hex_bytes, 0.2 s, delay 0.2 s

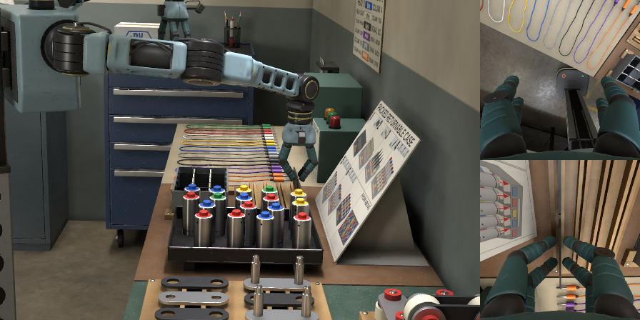R 159 533 1892, 0 100 0, -100 0 -2, 9, tips 19 -12 131, 19 12 131, -19 11 131, -19 -12 131. L -181 266 2236, 0 100 0, 44 0 -90, 112, tips 19 66 131, 19 -66 131, -19 -66 131, -19 66 131. Base. Camera 603, 1 26 97, 100 -3 0

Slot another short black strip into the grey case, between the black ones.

7F9804807800800800FFF8008128008007DC8018008118028007EF802800800800800800800000800800800800800800800800800800800800800800800
